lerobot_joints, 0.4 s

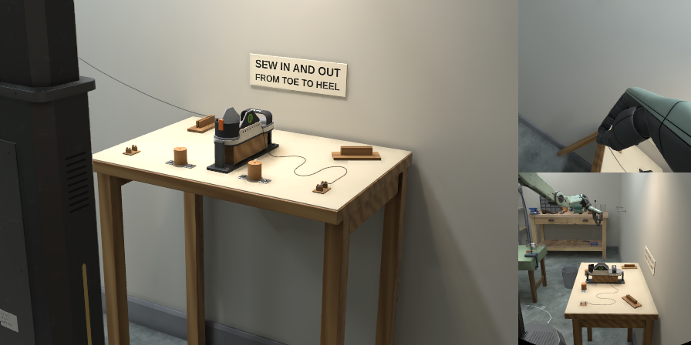R joints -68 53 40 -43 -82 65, 492 624 1078, 12 -16 -98, 99 4 12, 0, tips 18 47 150, 22 63 151, 8 53 82, -13 49 72. Torso joints 817. Base. Camera -889 -977 1380, 79 52 -33, 55 -83 1
{"j1.pos": -67.5, "j2.pos": 52.5, "j3.pos": 40.0, "j4.pos": -43.4, "j5.pos": -81.9, "j6.pos": 64.6, "grip.pos": 0, "thumb_x.pos": 18.1, "thumb_y.pos": 46.6, "thumb_z.pos": 149.7, "index_x.pos": 22.2, "index_y.pos": 63.0, "index_z.pos": 150.6, "middle_x.pos": 8.2, "middle_y.pos": 52.6, "middle_z.pos": 81.6, "ring_x.pos": -13.4, "ring_y.pos": 49.5, "ring_z.pos": 72.3, "t1.pos": 816.6, "forward.pos": 0.0, "left.pos": 0.0, "turn_left.pos": 0.0}

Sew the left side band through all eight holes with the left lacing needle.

{"j1.pos": -66.8, "j2.pos": 50.9, "j3.pos": 42.8, "j4.pos": -43.1, "j5.pos": -82.6, "j6.pos": 62.9, "grip.pos": 0, "thumb_x.pos": 19.4, "thumb_y.pos": 54.3, "thumb_z.pos": 147.4, "index_x.pos": 23.1, "index_y.pos": 56.6, "index_z.pos": 148.7, "middle_x.pos": 8.2, "middle_y.pos": 52.6, "middle_z.pos": 81.7, "ring_x.pos": -13.5, "ring_y.pos": 49.4, "ring_z.pos": 72.4, "t1.pos": 816.6, "forward.pos": 0.0, "left.pos": 0.0, "turn_left.pos": 0.0}
